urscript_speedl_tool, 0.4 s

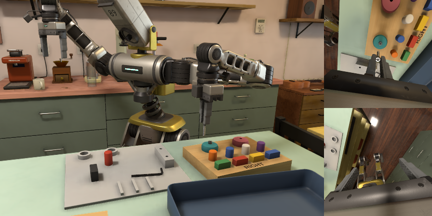R -422 85 1068, 0 100 0, -83 0 56, 110. L 140 265 813, -1 100 0, 38 0 -92, 12. Base. Camera 408, 0 27 96, 100 -1 0

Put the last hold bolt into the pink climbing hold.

speedl(in_tool([0.000, 0.000, 0.000, 0.00, 0.00, 0.00]), a=5) # right
rq_move(0) # right
speedl(in_tool([0.162, 0.008, 0.000, 0.01, 0.00, -0.69]), a=5) # left
rq_move(254) # left
set_base([0.000, 0.000, 0.000])
